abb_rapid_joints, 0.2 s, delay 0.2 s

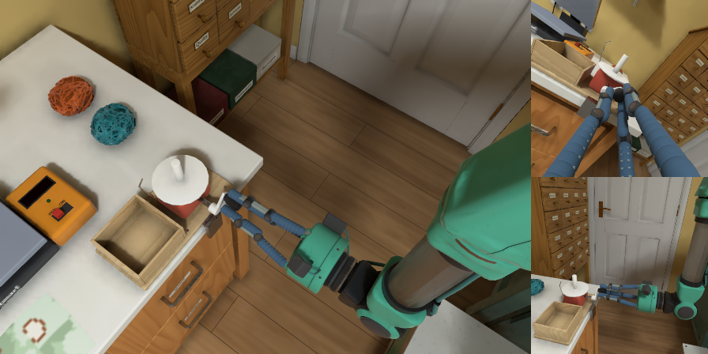R joints -7 20 84 76 7 -90 101, 718 52 834, 100 1 0, 0 -20 98, 23. Torso joints 145. Camera 502 296 1517, 26 -41 -88, -81 -58 3
MoveAbsJ [-7.3,19.9,83.8,76.4,6.9,-90.1,101.4], vmax, fine, tool0;
g_MoveTo 23.2;
Set_torso [145.0];

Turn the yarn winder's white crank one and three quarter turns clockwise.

MoveAbsJ [-6.6,24.9,84.4,72.1,6.4,-91.3,101.5], vmax, fine, tool0;
g_MoveTo 22.7;
